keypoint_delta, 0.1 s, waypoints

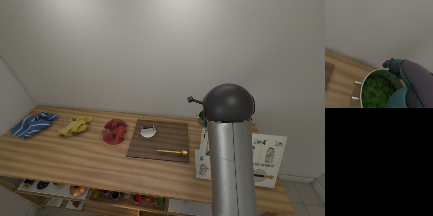R 252 629 621, 0 100 0, 42 0 91, 96, tips 0 -6 122, 23 123 115, 3 115 124, -14 114 119, -28 116 94. Base. Camera 876, 0 67 75, 100 0 0

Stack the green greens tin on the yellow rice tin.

R589490501502499503498501495t499527503i500499500m500484503r501487504l499501499 B500500500
